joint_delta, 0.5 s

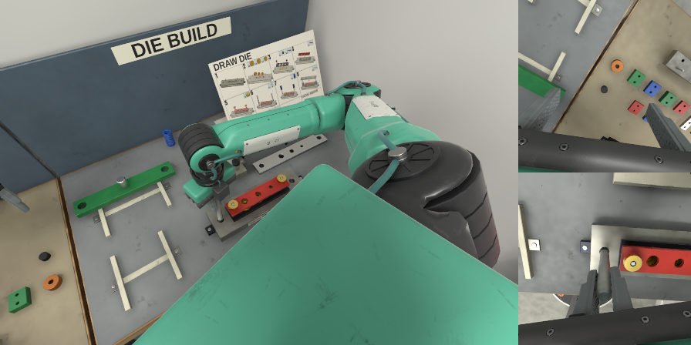R joints 49 53 -68 131 -115 96 71, 406 -219 125, 0 -1 -100, 1 -100 1, 15. L joints 79 34 -75 98 -98 100 -109, 600 141 253, 0 0 -100, -15 99 0, 110. Torso joints 754. Base. Head -47 53. Camera 107 -55 686, 41 -44 -80, -73 -69 0

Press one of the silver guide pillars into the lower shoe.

R489498493491484489495485 B500500500 E501500
